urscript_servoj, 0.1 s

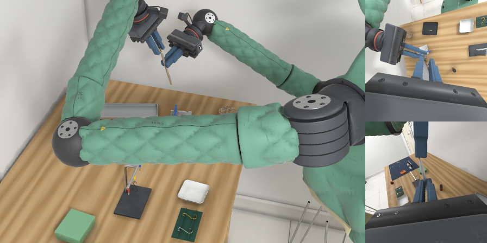R joints 40 14 -34 97 -87 76 -50, 753 119 1129, -18 93 -33, 98 20 1, 7. L joints 70 43 -59 103 100 -96 -107, 753 152 1194, -18 -38 -91, -28 90 -33, 14. Torso joints 807. Camera -389 1003 2053, 60 -50 -63, -63 -78 3
servoj([0.6951, 0.2393, -0.5857, 1.6990, -1.5144, 1.3324, -0.8778]) # right
rq_move(239) # right
servoj([1.2272, 0.7581, -1.0378, 1.7989, 1.7528, -1.6708, -1.8688]) # left
rq_move(222) # left
set_torso([0.807])

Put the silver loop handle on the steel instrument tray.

servoj([0.6936, 0.2399, -0.5851, 1.6987, -1.5135, 1.3323, -0.8801]) # right
rq_move(255) # right
servoj([1.1931, 0.8074, -1.0197, 1.8400, 1.7664, -1.5383, -1.4101]) # left
set_torso([0.808])
